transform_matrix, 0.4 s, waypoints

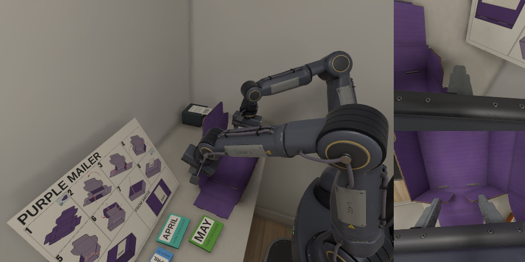R 454 -142 79, 1 0 -100, 100 2 1, 67. L 553 136 84, 46 -25 -85, 89 15 43, 0. Base. Camera 261 641 628, 40 -74 -54, -88 -48 0
right matrix: -0.022 1.000 0.011 0.454 1.000 0.022 -0.002 -0.142 -0.002 0.011 -1.000 0.079; gripper: 0.067
left matrix: -0.021 0.887 0.460 0.553 0.955 0.154 -0.252 0.136 -0.295 0.435 -0.851 0.084; gripper: 0.000
base: 0.000 0.000 0.000

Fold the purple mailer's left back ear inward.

right matrix: -0.016 1.000 -0.002 0.453 1.000 0.016 -0.003 -0.143 -0.003 -0.002 -1.000 0.069; gripper: 0.069
left matrix: -0.021 0.887 0.460 0.562 0.955 0.154 -0.252 0.134 -0.295 0.435 -0.851 0.059
